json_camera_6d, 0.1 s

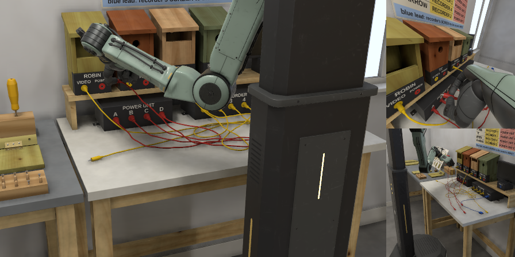R -237 -145 1573, -28 64 72, 76 -31 57, 0, tips 22 42 129, 25 66 131, 8 54 76, -13 52 68. Base. Camera 630, 1 -93 -36
{"arm": {"position": [-0.237, -0.145, 1.573], "rotation": [-0.585, -0.706, 0.399, 0.763, -0.311, 0.567], "gripper": 0.000, "thumb": [0.022, 0.042, 0.129], "index": [0.025, 0.066, 0.131], "middle": [0.008, 0.054, 0.076], "ring": [-0.013, 0.052, 0.068]}, "base": [0.000, 0.000, 0.000]}

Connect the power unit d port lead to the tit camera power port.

{"arm": {"position": [-0.212, -0.160, 1.603], "rotation": [-0.500, -0.726, 0.472, 0.847, -0.295, 0.443], "gripper": 0.001, "thumb": [0.024, 0.053, 0.123], "index": [0.027, 0.057, 0.126], "middle": [0.008, 0.053, 0.076], "ring": [-0.013, 0.052, 0.067]}, "base": [0.000, 0.000, 0.000]}
